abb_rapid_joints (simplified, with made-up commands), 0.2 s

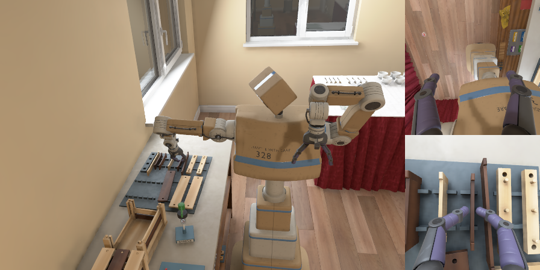R joints -9 96 -128 94 23 6 -1, -270 -584 46, -42 8 -90, 8 100 6, 13, tips 0 -15 146, 0 14 147. L joints 152 16 -94 108 -84 60 -87, 251 132 438, 0 0 -100, 0 -100 0, 126, tips 0 75 146, 0 -74 147. Torso joints 533. Base. Camera 1462 -80 1271, -85 -17 -50, -16 98 -6
T_ROB_R: MoveAbsJ [-9.3,95.5,-128.0,94.3,22.7,6.1,-0.6], v10, fine, tool0;
T_ROB_R: g_MoveTo 12.7;
T_ROB_R: Set_thumb [0.0,-15.0,146.3];
T_ROB_R: Set_index [0.0,14.3,146.8];
T_ROB_L: MoveAbsJ [151.6,16.5,-94.1,107.7,-83.9,59.6,-87.5], v10, fine, tool0;
T_ROB_L: g_MoveTo 126.1;
T_ROB_L: Set_thumb [0.0,74.6,146.0];
T_ROB_L: Set_index [0.0,-74.0,146.6];
Set_torso [532.6];
Set_base [0.0,0.0,0.0];

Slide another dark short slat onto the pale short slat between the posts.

T_ROB_R: g_MoveTo 2.7;
T_ROB_R: Set_thumb [0.0,-9.0,146.3];
T_ROB_R: Set_index [0.0,9.3,146.8];
